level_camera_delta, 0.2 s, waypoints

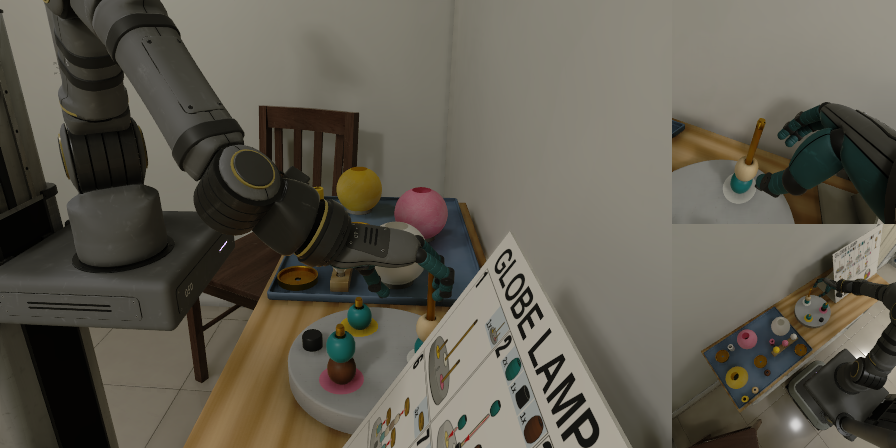R 73 266 469, 33 86 39, 93 -23 -29, 47, tips 13 9 105, 18 69 105, 3 69 105. Base. Camera 410, -1 38 93, 100 3 0

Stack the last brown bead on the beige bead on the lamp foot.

R491468507500490503501t500500500i500500500m500500500 B500500500
